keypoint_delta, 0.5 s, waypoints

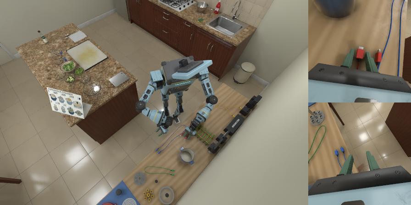R 15 1492 539, -50 82 -28, -48 1 88, 40. L 323 1627 537, -42 77 -48, -75 0 66, 33. Base. Camera 1643, -2 85 52, 100 2 0

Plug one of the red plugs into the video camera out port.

R500500500 L500500500525500478475500521 B500500500
